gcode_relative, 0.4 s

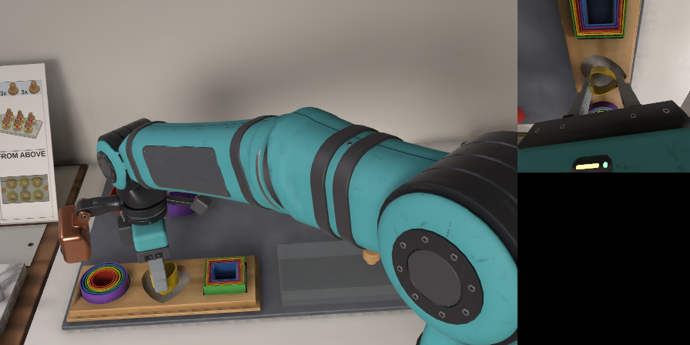R 574 315 54, 0 -1 -100, -100 -7 0, 46. Camera -168 233 734, 82 -10 -57, -16 -99 -6

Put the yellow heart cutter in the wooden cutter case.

G91 G1 X-0.3 Y-0.1 Z-3.7 A0.0 B0.0 C0.0 S36.7
